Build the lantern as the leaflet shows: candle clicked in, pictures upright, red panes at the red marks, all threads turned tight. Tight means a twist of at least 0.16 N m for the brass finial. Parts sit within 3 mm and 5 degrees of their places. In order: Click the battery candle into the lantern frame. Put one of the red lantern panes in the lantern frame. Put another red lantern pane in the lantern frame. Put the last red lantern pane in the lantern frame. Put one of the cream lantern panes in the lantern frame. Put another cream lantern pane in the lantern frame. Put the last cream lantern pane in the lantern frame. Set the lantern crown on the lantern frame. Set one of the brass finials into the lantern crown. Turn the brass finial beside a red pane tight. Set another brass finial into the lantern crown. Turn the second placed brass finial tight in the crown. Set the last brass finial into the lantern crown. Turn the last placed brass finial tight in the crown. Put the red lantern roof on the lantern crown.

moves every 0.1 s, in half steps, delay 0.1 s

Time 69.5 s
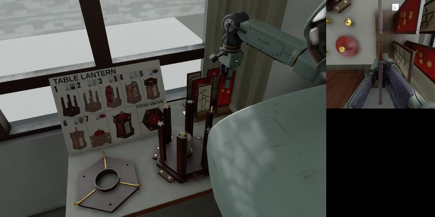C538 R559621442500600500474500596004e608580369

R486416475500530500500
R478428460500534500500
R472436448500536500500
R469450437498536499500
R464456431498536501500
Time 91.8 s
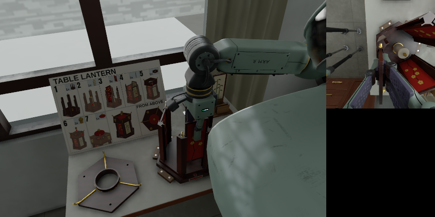C538 R518616361501600500471500596004e607571365

R500544500
R500520500
R500506500
R500502500
hold
R500502500500498500516
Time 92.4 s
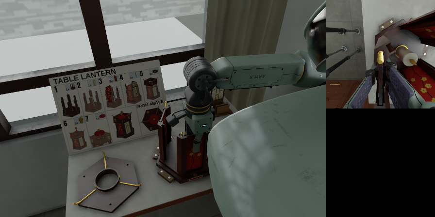C538 R518627361500600500471500596004e608574367

hold
R500500500500500500500
hold
hold
hold
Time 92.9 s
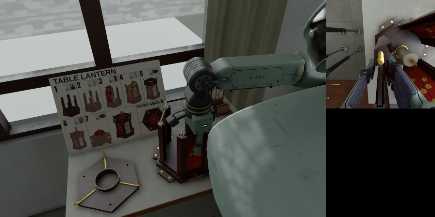C538 R518627361500600500470500595022e608575367

R500468500
R500434500
R500410500
R501404504500500500503
R507408527
